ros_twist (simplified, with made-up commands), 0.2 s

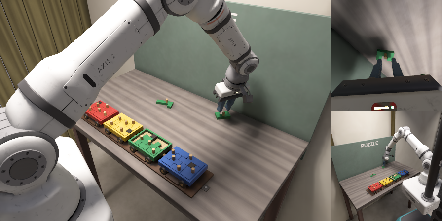R 696 130 49, 4 28 -96, -98 20 2, 25. Base. Camera 115 -399 589, 43 69 -58, 84 -55 -3

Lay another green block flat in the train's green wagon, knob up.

twist: {linear: {x: 0.010, y: -0.002, z: -0.008}, angular: {x: 0.03, y: -0.01, z: -0.03}}
gripper: {position: 0.025}
cmd_vel: {linear: {x: 0.000, y: 0.000}, angular: {z: 0.00}}
